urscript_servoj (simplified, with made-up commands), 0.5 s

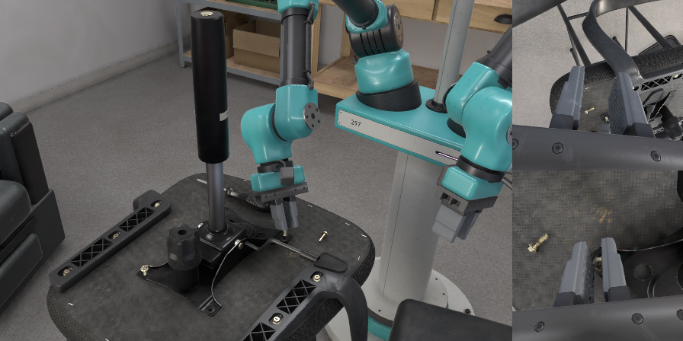R joints -18 56 90 13 19 119, 690 23 834, 23 47 -85, 90 -44 0, 12. L joints 2 30 115 -39 22 -71, 620 306 928, 29 -9 -95, 94 -17 30, 27. Camera 1319 519 1450, -63 -57 -53, -67 74 0
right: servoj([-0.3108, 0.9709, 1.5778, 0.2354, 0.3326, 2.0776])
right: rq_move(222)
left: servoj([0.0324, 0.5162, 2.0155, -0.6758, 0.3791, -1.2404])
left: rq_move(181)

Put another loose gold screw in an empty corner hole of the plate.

right: servoj([-0.3044, 0.9753, 1.5806, 0.2451, 0.3264, 2.0616])
right: rq_move(233)
left: servoj([0.0319, 0.5168, 2.0148, -0.6754, 0.3803, -1.2403])
